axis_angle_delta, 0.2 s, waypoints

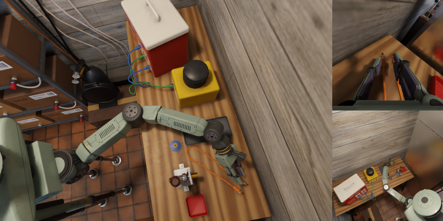R 868 -360 937, 11 -83 -55, -88 -34 33, 31. Base. Camera 659 -236 1767, 7 34 -94, 89 -44 -9

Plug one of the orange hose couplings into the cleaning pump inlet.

position: 0.6 -1.5 -1.0; rotation: -0.58 0.74 -0.34 0.8
base: 0.0 0.0 0.0
